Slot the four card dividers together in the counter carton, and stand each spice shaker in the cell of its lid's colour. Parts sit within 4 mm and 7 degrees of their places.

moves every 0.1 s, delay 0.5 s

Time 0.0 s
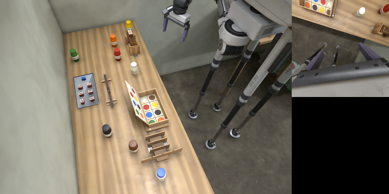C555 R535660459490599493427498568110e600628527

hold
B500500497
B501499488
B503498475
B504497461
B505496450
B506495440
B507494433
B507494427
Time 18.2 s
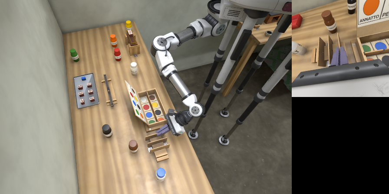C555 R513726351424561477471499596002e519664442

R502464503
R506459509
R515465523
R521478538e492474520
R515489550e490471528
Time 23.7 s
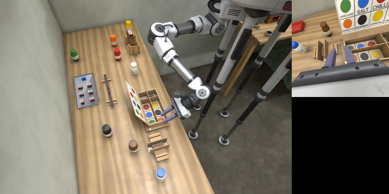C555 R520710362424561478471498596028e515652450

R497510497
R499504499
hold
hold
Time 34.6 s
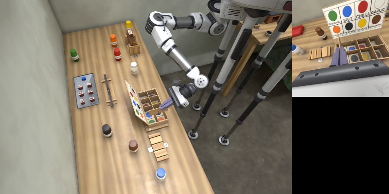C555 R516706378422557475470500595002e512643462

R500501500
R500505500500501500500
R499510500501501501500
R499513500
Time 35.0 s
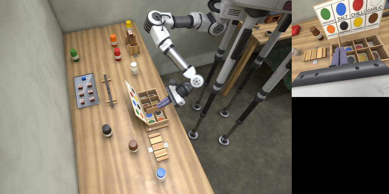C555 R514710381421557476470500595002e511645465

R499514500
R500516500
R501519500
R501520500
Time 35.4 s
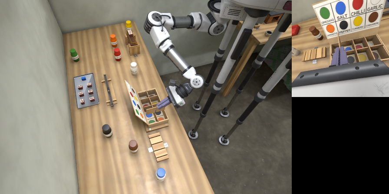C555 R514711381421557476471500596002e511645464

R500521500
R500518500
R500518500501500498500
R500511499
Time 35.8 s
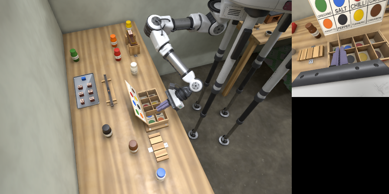C555 R513717381421556477471499596002e511649462

R500506500500500499516
hold
hold
hold
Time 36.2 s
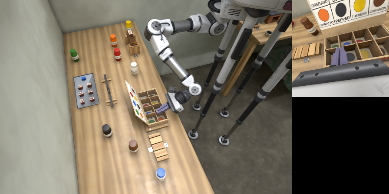C555 R514725381420556477471498596002e511654460

hold
hold
hold
hold
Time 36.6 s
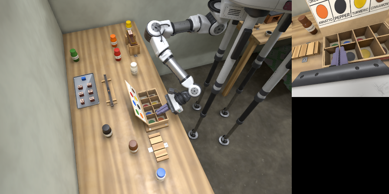C555 R514726381420556477471499596003e511655460

R503492500e501492499
R505483501
R505476498500499500500
R503475492500497500540
R502477476500492500540
R501479461500487501540
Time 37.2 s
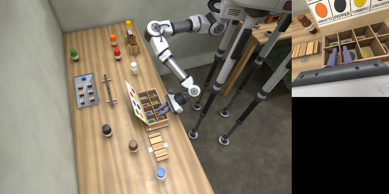C555 R513727381421557477471499596018e510655460

R501482450499484501540e506488489
R501485446499482501530e506491488
R501486444499481501500e506493488
R502487443498481500500e505496489
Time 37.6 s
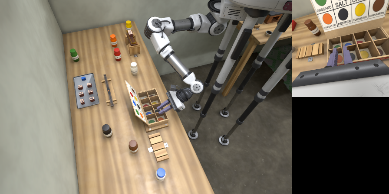C555 R515719380421557476470499595018e511650461

R502487443498481500500
R502487444498481501500
R502489444499481501500
R502491444499481500500e508503482
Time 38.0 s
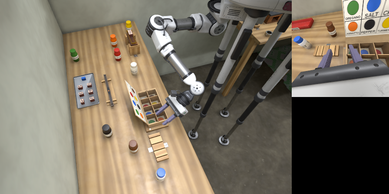C555 R516711361428556460450499587060e513645457

R502495446498482500500e509505481
R501500450498483500500e510509479
R499509457499486500500e510514479
R498515466499490500500e509516481
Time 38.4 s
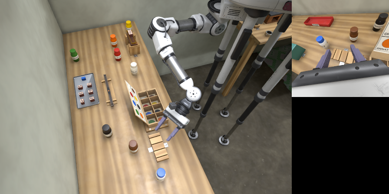C555 R516705338440555441429499571062e516645451

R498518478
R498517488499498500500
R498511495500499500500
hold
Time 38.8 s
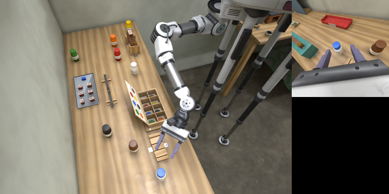C555 R517703315457554428414500551062e520647443

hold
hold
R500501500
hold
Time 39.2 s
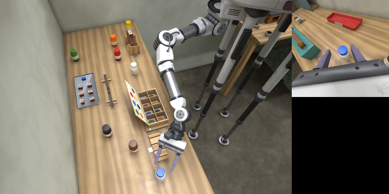C555 R516709305464553423410500543062e523653436

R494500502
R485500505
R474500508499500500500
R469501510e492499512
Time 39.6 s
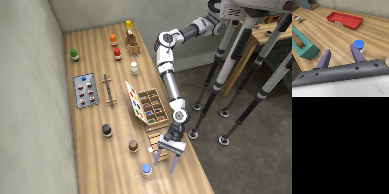C555 R516710305464553423409500542062e523654436

R469503508e494500509
R475506503e498501503
R484513497
R491516492500500500460
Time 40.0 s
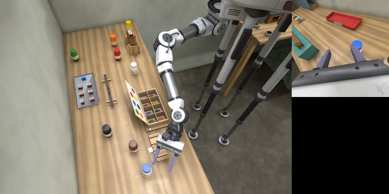C555 R513710306464553423409500542062e522654437

R495517491500500500460
R496514492500500500460
R497509495
R499504497500500500460
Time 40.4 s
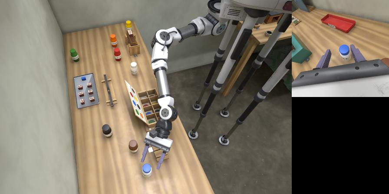C555 R501711309464553423409500542062e520654441

R500501499500500500460
hold
hold
hold
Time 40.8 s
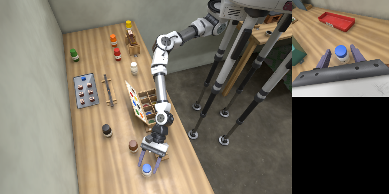C555 R498718305464553423409500542055e522659437

R501492501
R502482504500501500500
R504471511500504500500
R509468520500507500500e492475517
R513473533500510500500e489475524
R517480544500513500500e489477525
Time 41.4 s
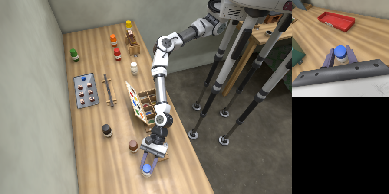C555 R498719305464553423409500542035e522660436

R516485550500516500500
R514488552501517500500
R511489554501517500500e494484521
R507489555501517500500e495482522
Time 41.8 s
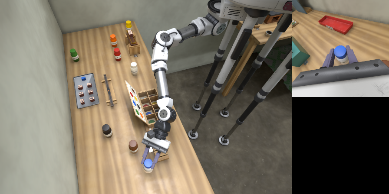C555 R500709309461553425412500547035e520654441

R502489556500517500500e496483521
R498489556500518500500e497484521
R494489556501518500500e497485522
R491490556501517500500e497487524
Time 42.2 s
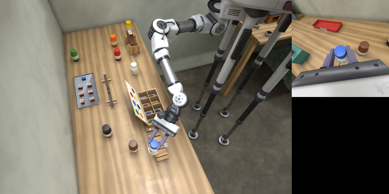C555 R507702329446553435423500564035e515646451

R487491555501517500500e497487526
R485494553500516500500e498490526
R486504544500514500500
R488515534500511500500
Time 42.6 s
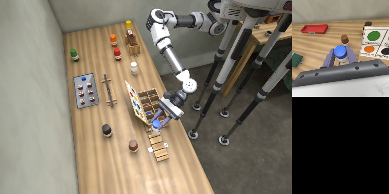C555 R508697352432552449441501580035e513638461

R493520520
R497518509501503499500
R499511502
hold
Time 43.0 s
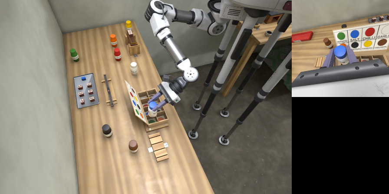C555 R504693374422553466461500592035e512633471

hold
hold
R500507501500500501500
R499515501
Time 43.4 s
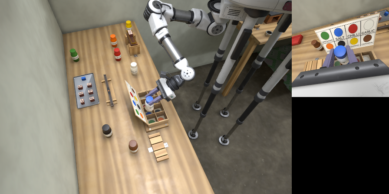C555 R501700384419553474470500595035e511636475

R499521500
R500523500
R501524500e499511492
R500523500
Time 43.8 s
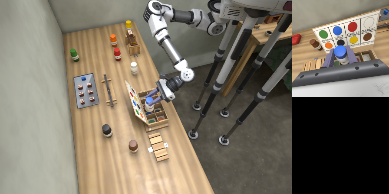C555 R500701384419553475471500596035e511637474

R500518500
R500513500501500500510
R500507500501500500507
R500503500
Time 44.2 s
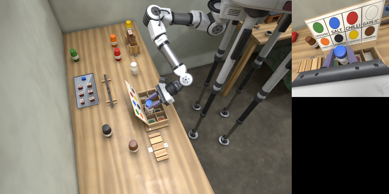C555 R500710384419553475471500596035e510642473

R500501500
hold
hold
hold
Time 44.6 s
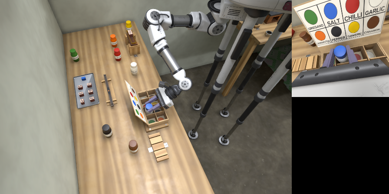C555 R500717384418552476471499596035e509646470

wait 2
R502491501
R504482502
R504475504500499500500
R500474507500498500519
R490478520500497499500e501479533
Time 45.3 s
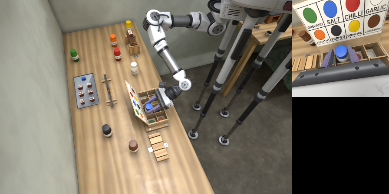C555 R500717384419553476471499596042e509646470

R480484533500495499500e502478551
R475490543500494499500e504480565
R475494546500493498500e506494574
R476495548500492498500e511503579
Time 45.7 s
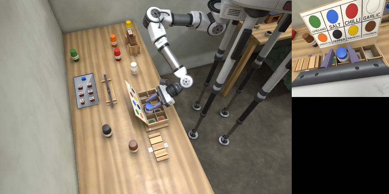C555 R501711385419553475470499595042e509643472

R478496550500492498500e518510582
R482496552501492499500e526510580
R486496552501492499500e534505575
R489495553500492499500e542507572
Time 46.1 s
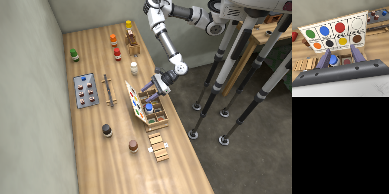C555 R495704397421554470464499593061e510634491

R492495554500493499500e548505566
R496496555501493499500e554508562
R500496555501492498500e560500553
R503498554501492498500e563497546
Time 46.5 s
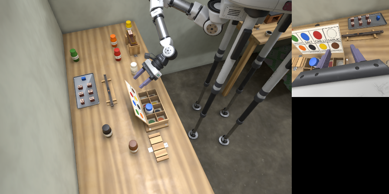C555 R486703418427557462454500589061e517637524

R503501552501493499500e560495535
R501512541501494499500e543506525
R497522528500496499500e523511514
R495524513e504515505
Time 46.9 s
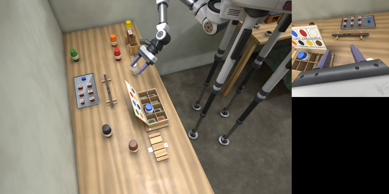C555 R482701440433559455444500583061e537639552

R496520503500499500500e496516502
R498511499e495511500
Re498505500
hold
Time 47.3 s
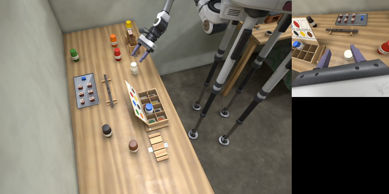C555 R484702461439561449436500577061e560639568

hold
hold
R500500503501500500500
R500501506
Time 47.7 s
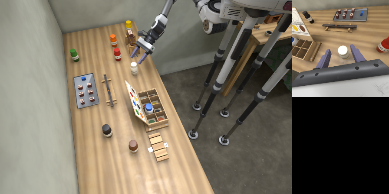C555 R482710465441561448434501575061e561645569

R500501505
hold
hold
hold
R497507498
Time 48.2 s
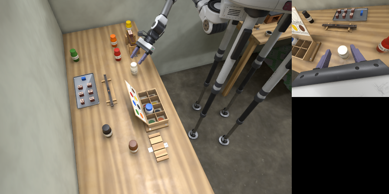C555 R482710465441561448434500575061e561645569

R494514495
R493517494
R493515494500500500460
R493513495500501500460
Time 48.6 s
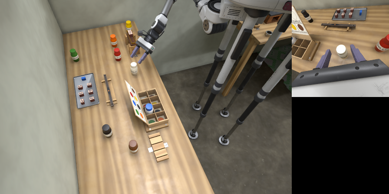C555 R482711466441562448434500575061e562644570

R495511495500500500460
R497507497500500500500
hold
R500500500500500500460
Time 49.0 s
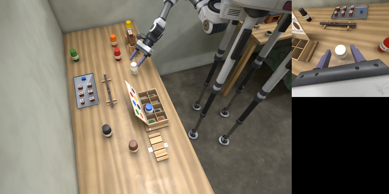C555 R480716464441562448434500575061e558650569

R500500500500500500463
hold
hold
R501491498
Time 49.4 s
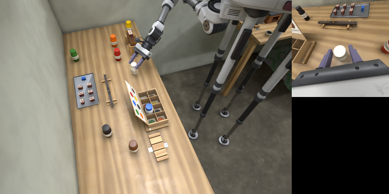C555 R478720463441562448434500575043e555656569

R502482495500501499500e498483498
R504474487500503500500e492482494
R506471477500505500500e484492490
R509471467500508500500e472501483
R511474460500510500500e460505475
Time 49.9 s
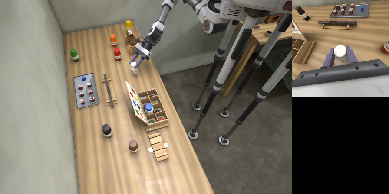C555 R478720463441562448434500575035e555656569

R512478455500510500500e451504464
R512482453500510500500e447500453
R513485453500511500500e447497445
R513486453500511500500e450495436
